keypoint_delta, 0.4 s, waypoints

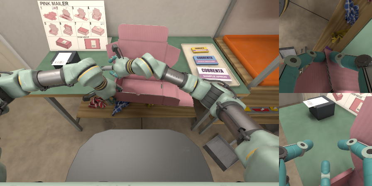R -151 406 475, -76 44 48, 65 44 62, 48, tips 0 -34 146, 29 17 146, -24 14 146. L -121 499 364, 20 94 27, -84 3 54, 12, tips 0 17 144, 11 -4 143, -12 -7 144. Base. Head 0 52. Camera 526, 0 79 61, 100 0 0

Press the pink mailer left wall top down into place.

R499498502483486485512509514t500500500i500500500m470520500 L500499501510499494491500506t501479488i485510490m511514491 B500500500
